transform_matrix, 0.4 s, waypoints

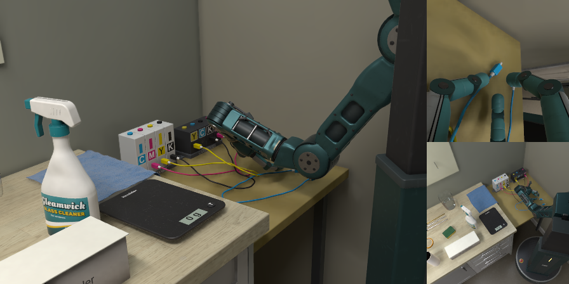R 422 173 47, 3 -83 -55, -86 -31 42, 28, tips 0 -23 152, 19 11 153, -19 11 152. Base. Camera -862 482 607, 93 -9 -36, -11 -99 -3
matrix: 0.516 -0.856 0.029 0.422 -0.462 -0.307 -0.832 0.173 0.721 0.416 -0.554 0.047; gripper: 0.028; thumb: 0.000 -0.023 0.152; index: 0.019 0.011 0.153; middle: -0.019 0.011 0.152
base: 0.000 0.000 0.000

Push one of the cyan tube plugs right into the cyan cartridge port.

matrix: 0.517 -0.856 0.030 0.423 -0.462 -0.308 -0.832 0.151 0.721 0.416 -0.555 0.043; thumb: 0.000 -0.022 0.151
